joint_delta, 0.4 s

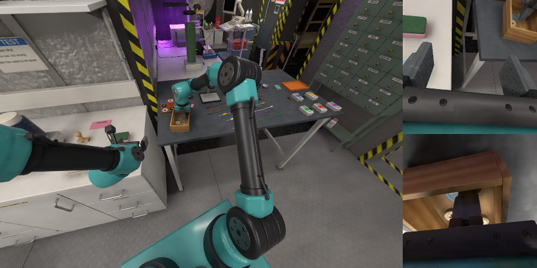R joints 6 43 83 155 -54 37, 681 -254 24, 2 -1 -100, -47 -88 0, 0. L joints -32 21 141 24 -44 151, 496 50 149, 84 -36 -39, -39 -92 0, 94. Camera 39 -37 604, 59 -32 -75, -47 -88 0

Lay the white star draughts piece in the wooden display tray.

R495501506500504507500
